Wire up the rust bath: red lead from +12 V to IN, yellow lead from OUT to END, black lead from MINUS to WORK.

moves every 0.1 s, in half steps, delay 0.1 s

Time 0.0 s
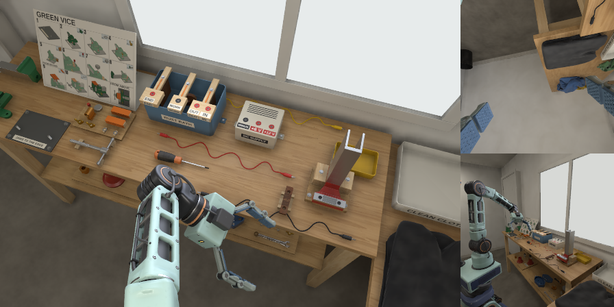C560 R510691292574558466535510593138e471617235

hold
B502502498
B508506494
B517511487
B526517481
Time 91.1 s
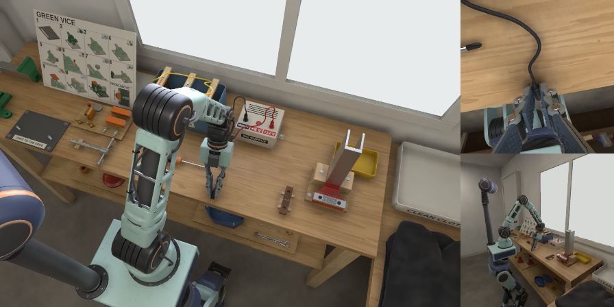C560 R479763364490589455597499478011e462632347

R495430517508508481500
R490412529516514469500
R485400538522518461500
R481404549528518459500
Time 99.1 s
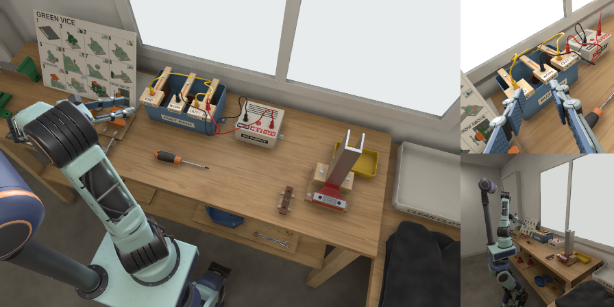C560 R410709410566547558566500425042e421623329

hold
hold
hold
hold
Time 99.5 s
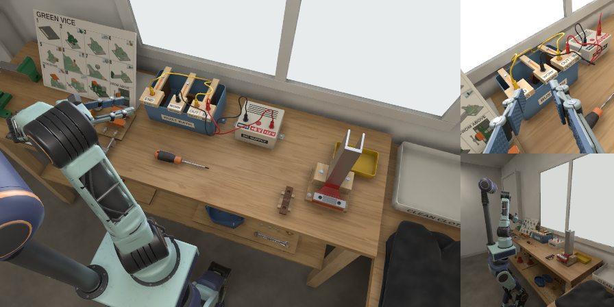C560 R410709410566547558566500425042e421623329

hold
hold
hold
hold
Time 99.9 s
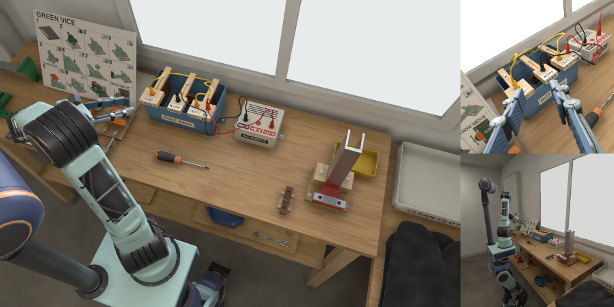C560 R410709410566547558566500425042e421623329

done
